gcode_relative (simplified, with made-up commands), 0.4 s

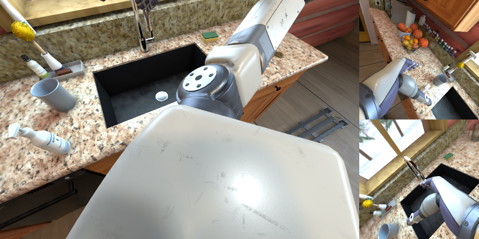R 355 -426 1368, 82 6 -56, -10 -96 -26, 96, tips 15 -12 123, 21 106 124, 4 106 125, -13 107 122, -28 104 102. L 488 69 1390, 28 -76 -58, -88 -45 16, 96, tips 15 12 123, 21 -106 124, 4 -106 125, -13 -107 122, -28 -104 102. Base. Head -71 60. Camera 74 -62 1503, 16 -47 -87, -94 -33 0

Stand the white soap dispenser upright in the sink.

M100 (base) 40.7 41.5 -8.6
